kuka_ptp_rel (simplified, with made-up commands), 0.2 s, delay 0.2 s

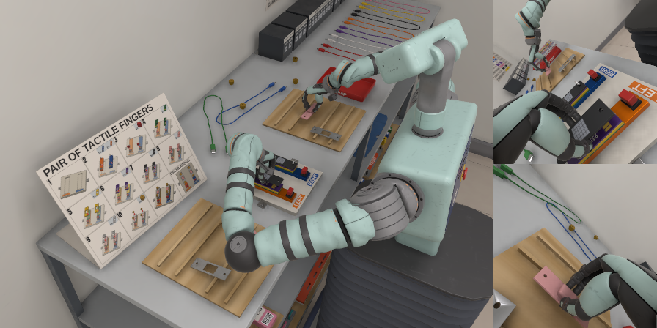R joints 34 91 -34 128 68 -71 86, 461 -340 906, 3 0 -100, 99 -10 3, 13, tips 13 26 104, 18 52 105, 3 53 105. L joints 60 47 -44 110 113 -85 0, 433 56 915, -3 -2 -100, 0 100 -2, 29, tips 11 -18 104, 17 -60 105, 3 -61 105. Torso joints 215. Base. Camera 15 927 1847, 36 -64 -68, -87 -50 1

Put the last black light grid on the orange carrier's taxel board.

R: PTP_REL {A1 0.00, A2 -0.02, A3 -0.01, A4 -0.06, A5 0.00, A6 0.03, A7 -0.05}
R: GRIP(0.0)
L: PTP_REL {A1 0.13, A2 -0.24, A3 -0.10, A4 -0.37, A5 -0.06, A6 -0.01, A7 -0.12}
L: GRIP(14.2)
